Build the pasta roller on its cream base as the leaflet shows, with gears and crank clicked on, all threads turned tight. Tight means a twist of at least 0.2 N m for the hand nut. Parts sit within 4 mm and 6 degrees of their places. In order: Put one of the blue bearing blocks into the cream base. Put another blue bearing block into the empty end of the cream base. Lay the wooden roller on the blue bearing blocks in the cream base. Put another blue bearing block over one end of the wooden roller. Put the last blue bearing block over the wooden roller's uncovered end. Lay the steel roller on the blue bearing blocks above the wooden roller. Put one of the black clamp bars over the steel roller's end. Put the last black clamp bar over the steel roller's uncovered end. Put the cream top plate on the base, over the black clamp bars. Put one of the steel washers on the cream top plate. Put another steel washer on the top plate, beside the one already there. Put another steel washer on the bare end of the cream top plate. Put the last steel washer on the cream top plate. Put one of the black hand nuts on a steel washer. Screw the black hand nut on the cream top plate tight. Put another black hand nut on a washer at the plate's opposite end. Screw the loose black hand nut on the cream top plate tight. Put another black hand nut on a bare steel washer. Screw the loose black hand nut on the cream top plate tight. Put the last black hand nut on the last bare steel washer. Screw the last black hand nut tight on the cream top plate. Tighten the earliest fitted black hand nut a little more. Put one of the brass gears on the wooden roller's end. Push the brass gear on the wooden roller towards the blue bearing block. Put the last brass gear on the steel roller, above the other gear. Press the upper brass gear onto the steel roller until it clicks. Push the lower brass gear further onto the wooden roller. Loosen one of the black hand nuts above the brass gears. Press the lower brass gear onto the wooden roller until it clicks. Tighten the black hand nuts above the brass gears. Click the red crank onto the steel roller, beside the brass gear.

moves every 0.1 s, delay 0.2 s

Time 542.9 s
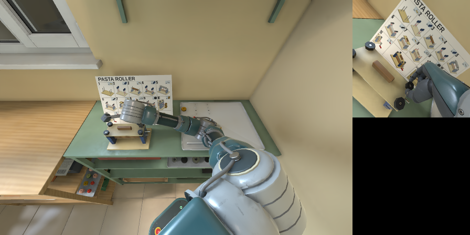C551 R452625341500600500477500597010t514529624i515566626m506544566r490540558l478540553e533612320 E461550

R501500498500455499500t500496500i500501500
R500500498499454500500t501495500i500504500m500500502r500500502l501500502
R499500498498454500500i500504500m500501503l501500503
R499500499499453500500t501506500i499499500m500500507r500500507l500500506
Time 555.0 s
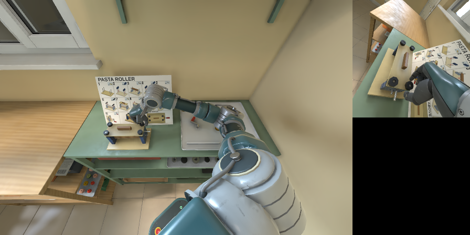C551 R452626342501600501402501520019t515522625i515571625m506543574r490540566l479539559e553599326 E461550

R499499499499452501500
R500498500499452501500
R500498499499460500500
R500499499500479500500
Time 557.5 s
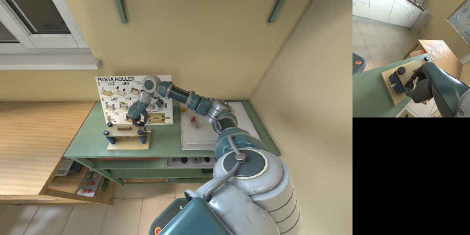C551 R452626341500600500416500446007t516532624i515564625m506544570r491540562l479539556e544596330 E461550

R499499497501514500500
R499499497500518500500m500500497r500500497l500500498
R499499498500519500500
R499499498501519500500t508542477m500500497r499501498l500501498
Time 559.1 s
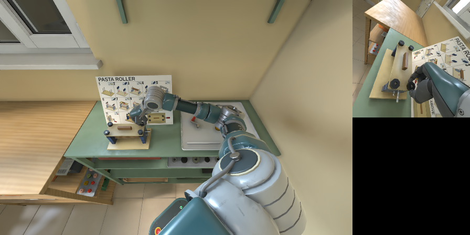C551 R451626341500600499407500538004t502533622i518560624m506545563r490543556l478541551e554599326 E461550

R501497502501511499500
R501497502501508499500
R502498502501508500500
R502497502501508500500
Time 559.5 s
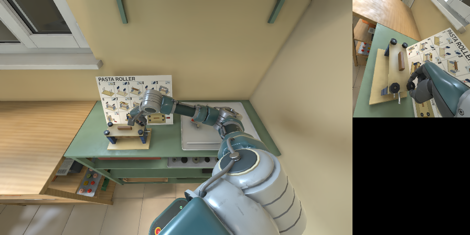C551 R451626341500600499415500553004t502533622i518560624m506545563r490543556l478541551e552601325 E461550

R502497502501508499500
R502497502501508499500
R502497502501508499500
R502497502501509499500
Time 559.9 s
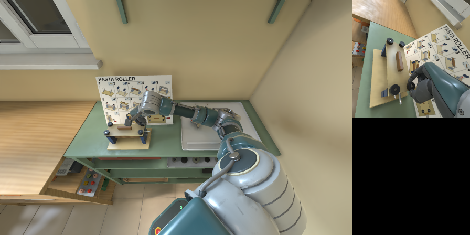C551 R452626341500600499420500560004t502533622i518560624m506545563r490543556l478541551e551602325 E461550

R500499498500499500500
hold
R501499499
hold
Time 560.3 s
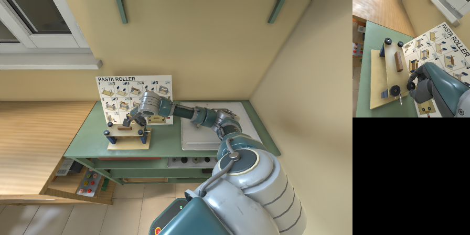C551 R451627340499600499421500561004t502534622i518560624m506545563r490543556l478541551e551603324 E461550

hold
Rt520532487i503472486
Rt507510498i500491497
Rt500499500i500501500
Rt501499500i500502500
Rt502498500i500502500
Rt502498500i500502500
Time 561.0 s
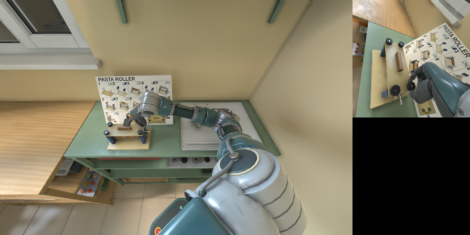C551 R451627340499600499421500561006t500532622i518562624m506545563r490543556l478541551e551603324 E461550

Rt504492501i499506501m500499502r500499502l500499501
Rt508490502i498510501m500499506r500498504l500499503
Rt510493502i498512501l501498507
Rt509498501i498505500m500500506r500499506
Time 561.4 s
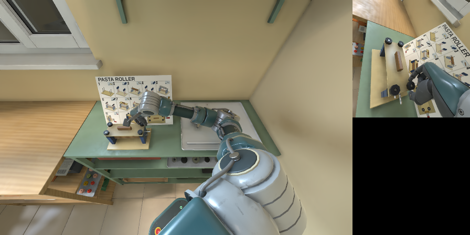C551 R451627340500600499422500562014t503527623i518568625m506544564r490542557l478541551e550603324 E461550

Ri498499500m500500506l500500503
R500498501501500500500i499495500r500500504l500500502
R501498503502496499500t502500500l500500502
R501499502501478499500r500500502
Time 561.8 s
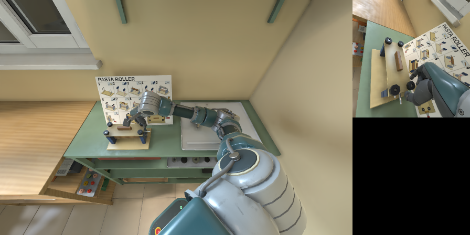C551 R451626340500600499422500562021t513523624i515574626m506543572r490541563l478539557e550603324 E461550

R500500499499460499500
R501499499499452500500r500500501
R500499499499451500500
R500499499499451500500
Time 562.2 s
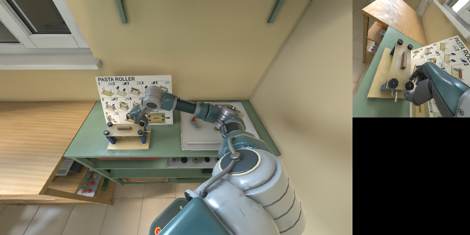C551 R451626341501600500404501527019t515523624i515571626m506543574r490541565l479539559e553599326 E461550

R500499499498451500500
R500499499499450500500
R500498499499455500500
R500498499499473500500
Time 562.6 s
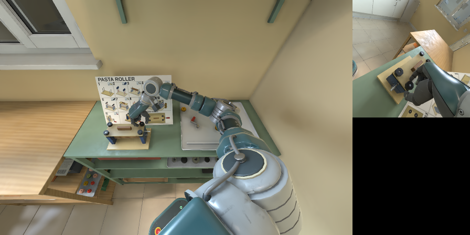C551 R452626342501600500410501457019t515523624i515571626m506543574r490541566l479539559e548595329 E461550

R500499499500490500500
hold
hold
hold
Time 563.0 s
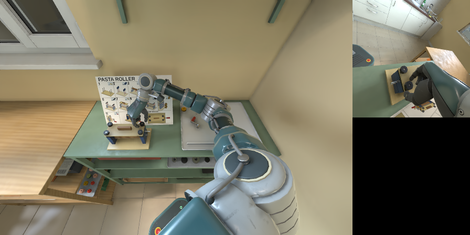C551 R452626341500600500430501429019t515523624i515571626m506543574r490541566l479539559e540594331 E461550

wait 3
R500499498500501501500
R501499497500499501500t500501501i500497500
R501500498500488500500t500504501i500494500
R500500499500478500500t500504500
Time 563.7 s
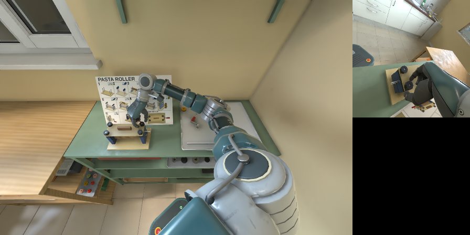C551 R451626341500600500429500430019t515523624i515571626m506543574r490541566l479539559e540594331 E461550

R499499499499482500500t500506500i500494500
Rt500506500
Rt500505500i500499500
R501499499501500500500t500509497i501489497
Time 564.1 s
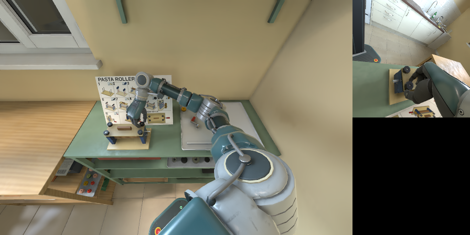C551 R452626341500600500446499416013t515527625i515566626m506543574r490541566l479539559e535593332 E461550

Rt503525490i505472488m500500498r500500498l500500498
Rt505539480i508458477m500500497r500500497l501500497
Rt506542477i510456473m500500497
Rm500500497r500500497l501501497
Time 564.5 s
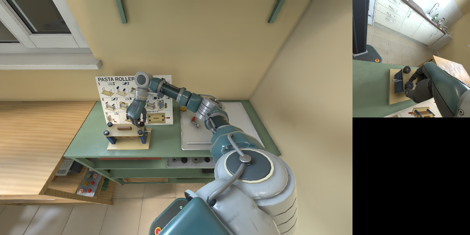C551 R452626341500600500447500415009t515530624i515564626m506543573r490541565l478539559e534593332 E461550

Rm500500497r500500497
Rt504540478i510455473m500500497l500500498
R500499497500503500500m500500497r499500497l500500498
R500499497500511500500
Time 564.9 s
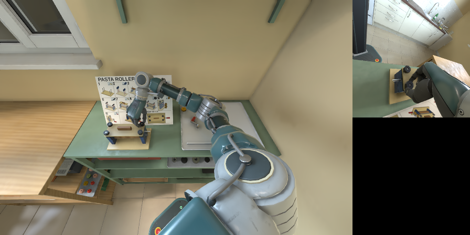C551 R452626341500600500447500415007t516532624i515564625m507544569r491541561l479540555e535593332 E461550

R500499497500517500500m500500497r500501497l500501498
R499499497501518500500
R499499497501518500500
R498499498500519500500m500501498r499501499l500501499
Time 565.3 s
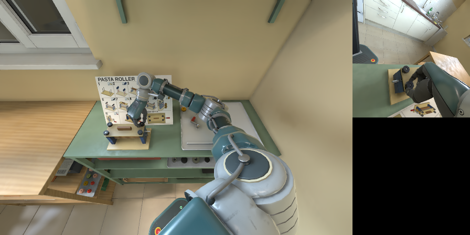C551 R452626341500600500436499424007t513532623i515564625m507544566r490541558l479540553e538594331 E461550

R498499498500519500500
R498499498501519500500t512540478i509456474r500501499l500501499
R498499499501519500500
R498499499501519501500t516541478i508458475r500501499
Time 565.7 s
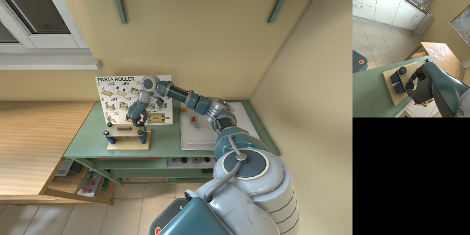C551 R452626341500600499417500444007t508532623i516563625m507544563r490542557l478542552e544595330 E461550

R499499500501519501500
R499499500501519500500t520542478i508460476
R499499501501520500500
R499499501501520500500t523542477
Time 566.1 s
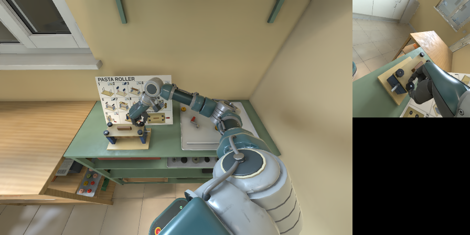C551 R452626341500600500405499468005t504532622i517561624m507545563r490543556l478542551e550596329 E461550

R500499501501520500500t525542477i507462477
R500498502501520500500t528542476
R500498502501517500500
R501498503502513500500
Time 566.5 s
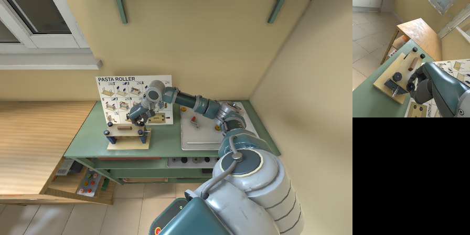C551 R451626341500600499400500495003t499533621i518558624m507545563r490543556l478542551e553596328 E461550

R501498503502509500500
R501498503502508499500
R502498503502508499500
R502498503502508499500
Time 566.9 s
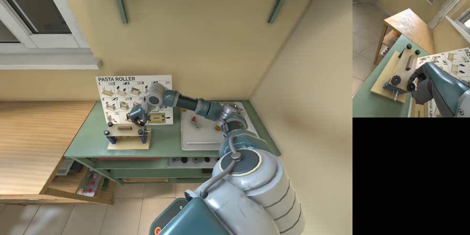C551 R451626340499600499401499513002t497534620i519556624m507545563r490543556l478542551e555597327 E461550

R502497503501508499500
R502497503501508499500
R502497504502508499500
R503497504502508499500
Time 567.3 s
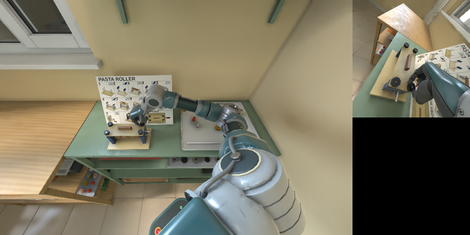C551 R451627340499600498402499522000t495535620i519555623m507545563r490543556l478542551e555597326 E461550

R503497504502509499500
R503497504502509499500t524537483
R503497504502511499500
R504497504502516499500
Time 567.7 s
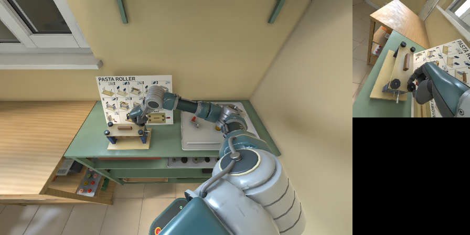C551 R451627340499600498405499531000t494535619i519554623m507545563r490543556l478542551e555598326 E461550

R504496504503519498500
R504496505503520498500
R505496505502521498500
R506495505502521498500
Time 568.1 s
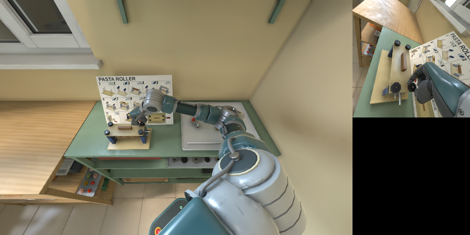C551 R451627340498600498412499548000t489541616i519553623m507545563r490543556l478542551e554600325 E461550

R505495504502520499500t529524490i505470478
R504495504502520499500t526516494e487503502
R504495503502520499500i505471479
R504494502501520499500t526515495
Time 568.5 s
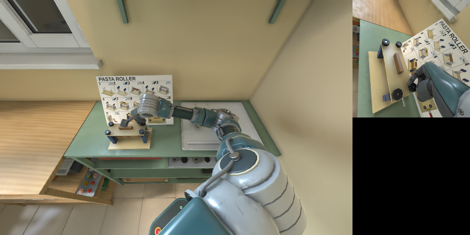C551 R452627340499600499429500571000t491553611i519550622m507545563r490543556l478542551e550604324 E461550

R504494501501519499500
R504493500501519499500
R503493500501519499500t526513497i505476481
R502494499500519499500t525516495i504480485
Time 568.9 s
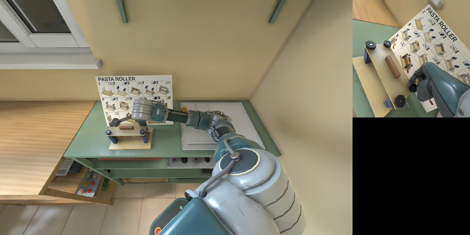C551 R452628340499600500452500588000t491555609i519546621m507546563r490543556l478542551e544606323 E461550

R499500498500515499500t511514494i499501505
Rt505475512i492534521m500498503r500499502l501499502
R499500500500502500500t505478512i494528518m499497511r500497510l501497509
Ri495522513
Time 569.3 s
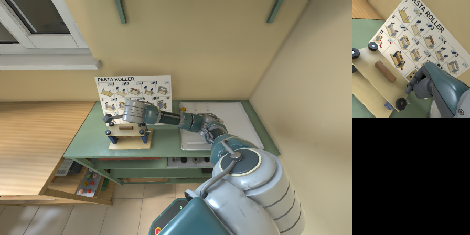C551 R452626341500600500476500597000t510560612i522524607m507547563r490543556l478542551e535609323 E461550

R500499498500500500500i497514508r500499507
Rt505484508
R501502498
Rt505489507i499511503
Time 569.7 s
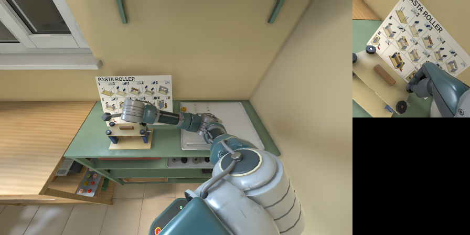C551 R451625342499600501478499598000t510554618i519539620m506544573r490540565l479539559e534609323 E461550

Ri500508502
R500500499500500500500t507501501i502495496m500500498r500500498l500500498
Rt506493503i501503500m500500497r500500497l501500497
Rt506491504i501507503r500500497
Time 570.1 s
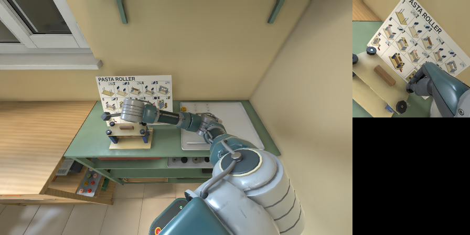C551 R451624342498600501478499598000t508553621i519541621m506544574r490540566l479539560e534608324 E461550

Rt505491504m501500497r500500497l501500497
Rm501500497r500500497
R500500498500500500500t504491503i501506503m500500497r500501498l500501498
hold
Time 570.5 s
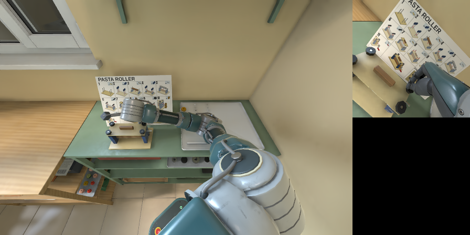C551 R451624342498600501479499598000t508552621i520541620m506545572r490540562l479539557e534608323 E461550

Rt503492502m500499498
Ri501505502
R500499499m500499499
Rm500499499
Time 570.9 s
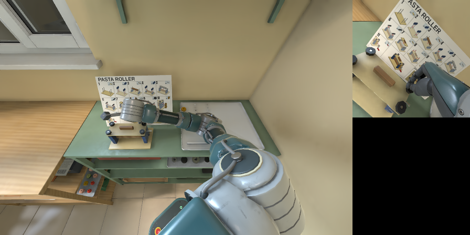C551 R451624342498600501479499598000t509550621i520542621m506545569r490541560l479540555e534608323 E461550

Ri501504502
hold
Rt502494502i502504502
Rt501489503i501508503m500500502r500500502l500500501
Rt501481504i500519504m500500505r500499503l500499503
Rt501477503i499524502m500500506r500498503l500499504
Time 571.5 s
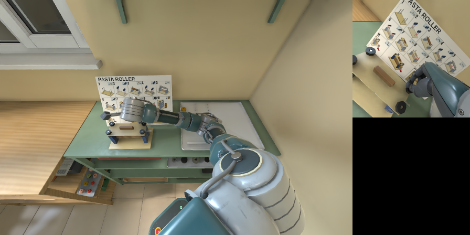C551 R451624342498600501479499598000t509547622i521544622m506544568r490541560l479540555e534608323 E461550

Rt502480501i498519500r500499503l500499504
Rt503488500i498510500l500500502
Rt502497499i497504500
Ri498501500r500501501
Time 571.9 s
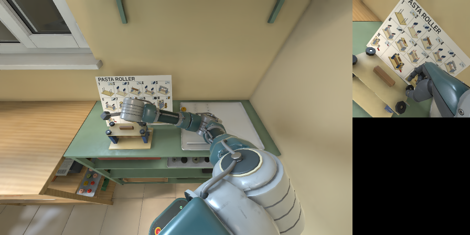C551 R451624342498600501479499598015t511525625i521568625m506544574r490539564l479539559e534608323 E461550

R500501498t501501500i498500500
R502505498499500498500i498500500
R503509498499495497500
R502507498499478498500t501501500
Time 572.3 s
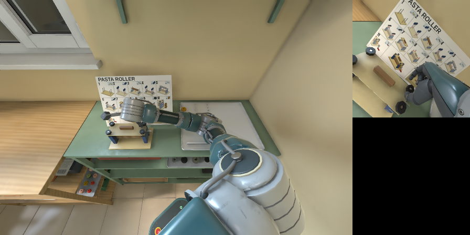C551 R451624342498600501479499598020t513522624i518571625m506544574r490540566l478539560e534609323 E461550

R501503498499461499500i499499500
R501500498499453500500t501501499
R501500498498452500500i499499500
R500500498498451500500t501500500i499500500
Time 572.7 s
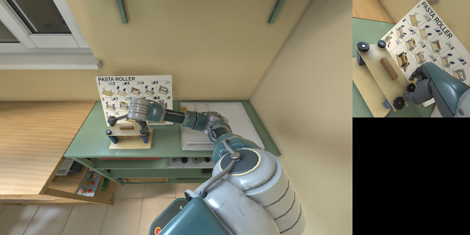C551 R452627342501600500451501587020t514523625i516571625m506544574r490540566l478539560e543606324 E461550

R499499498498451501500
R499499499498451501500
R500499499499451501500
R500499500499451501500
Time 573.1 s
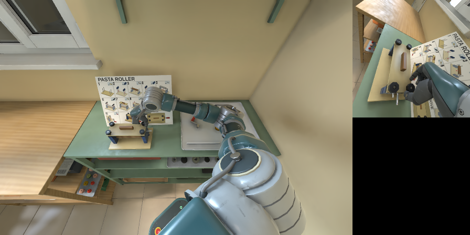C551 R452627341502600500406502533019t515523624i515571625m506544574r490540566l479539560e554598326 E461550

R499498500498451501500
R499498499498451501500t499502499
R499498499499456501500t498502499
R499498498499473500500t499502499
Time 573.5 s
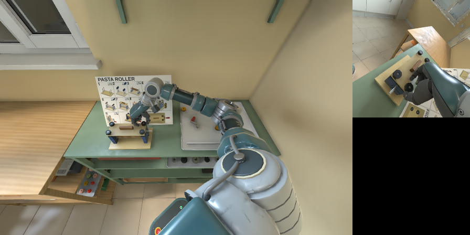C551 R452627342501600500407501463021t516521625i515571625m506544574r490540566l479539560e548595330 E461550

hold
R501499498
Rt499503500
Rt500503500
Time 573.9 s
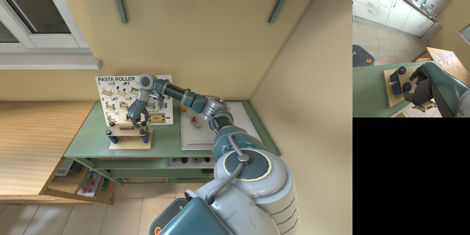C551 R452626341501600500430500429021t515522624i515571625m506544574r490540566l479539560e540594331 E461550

hold
hold
R504499499
R507499499501498501500t501501500i500498500
R506499499501488501500t501499500i500496500
